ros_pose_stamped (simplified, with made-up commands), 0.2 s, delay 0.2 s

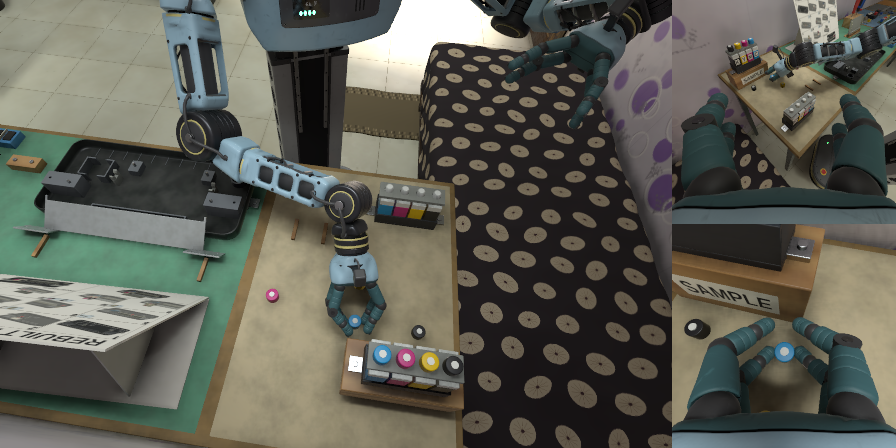R 631 -98 29, 74 -13 -66, -17 -98 0, 17, tips 19 -17 131, 19 16 131, -19 19 132, -19 -18 132. L 421 280 291, 32 -85 -41, -94 -35 1, 112, tips 19 66 131, 19 -66 131, -19 -66 131, -19 66 131. Base. Camera 785 -204 679, -48 17 -86, 29 96 3
right_pose: {position: {x: 0.6306, y: -0.0980, z: 0.0289}, orientation: {x: 0.907, y: -0.080, z: 0.412, w: 0.036}}
right_gripper: {position: 0.0171}
right_thumb: {thumb_x: 0.0186, thumb_y: -0.0169, thumb_z: 0.1309}
right_index: {index_x: 0.0186, index_y: 0.0165, index_z: 0.1310}
right_middle: {middle_x: -0.0186, middle_y: 0.0187, middle_z: 0.1316}
right_ring: {ring_x: -0.0186, ring_y: -0.0179, ring_z: 0.1319}
left_pose: {position: {x: 0.4206, y: 0.2795, z: 0.2905}, orientation: {x: 0.693, y: -0.476, z: 0.443, w: 0.312}}
left_gripper: {position: 0.1117}
left_thumb: {thumb_x: 0.0186, thumb_y: 0.0661, thumb_z: 0.1310}
left_index: {index_x: 0.0186, index_y: -0.0662, index_z: 0.1310}
left_middle: {middle_x: -0.0186, middle_y: -0.0662, middle_z: 0.1310}
left_ring: {ring_x: -0.0186, ring_y: 0.0662, ring_z: 0.1310}
base: {forward: 0.0000, left: 0.0000, turn_left: 0.000}

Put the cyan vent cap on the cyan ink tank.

right_pose: {position: {x: 0.6094, y: -0.0833, z: 0.0665}, orientation: {x: 0.911, y: -0.021, z: 0.412, w: 0.010}}
right_gripper: {position: 0.0176}
right_thumb: {thumb_x: 0.0186, thumb_y: -0.0171, thumb_z: 0.1310}
right_index: {index_x: 0.0186, index_y: 0.0167, index_z: 0.1309}
right_middle: {middle_x: -0.0186, middle_y: 0.0136, middle_z: 0.1298}
right_ring: {ring_x: -0.0186, ring_y: -0.0129, ring_z: 0.1299}
left_pose: {position: {x: 0.4207, y: 0.2795, z: 0.2905}, orientation: {x: 0.693, y: -0.476, z: 0.443, w: 0.311}}
base: {forward: -0.0001, left: 0.0000, turn_left: 0.000}
